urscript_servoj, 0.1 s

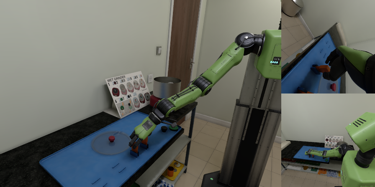R joints 34 30 45 -43 -10, 607 -549 79, -8 -50 -86, 99 -15 0, 31, tips 15 24 124, 23 69 125, 6 70 125, -10 40 66. Torso joints 815. Base. Camera 1214 -222 569, -84 -43 -33, -47 88 3
servoj([0.5998, 0.5189, 0.7899, -0.7423, -0.1818])
rq_move(173)
set_thumb([0.015, 0.024, 0.124])
set_index([0.023, 0.069, 0.125])
set_middle([0.006, 0.070, 0.125])
set_ring([-0.010, 0.040, 0.066])
set_torso([0.815])
set_base([0.000, 0.000, 0.0000])

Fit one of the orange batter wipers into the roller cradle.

servoj([0.6151, 0.5176, 0.7342, -0.6981, -0.1899])
set_base([0.000, 0.000, 0.0001])
